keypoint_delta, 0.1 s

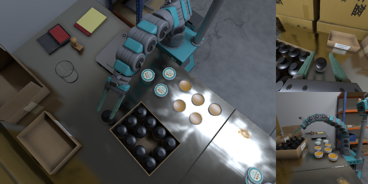R -123 726 149, -42 54 -72, -86 0 50, 50. Camera 1653, 0 95 30, 100 -1 0

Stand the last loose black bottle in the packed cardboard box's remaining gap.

R499516500492500506509500496
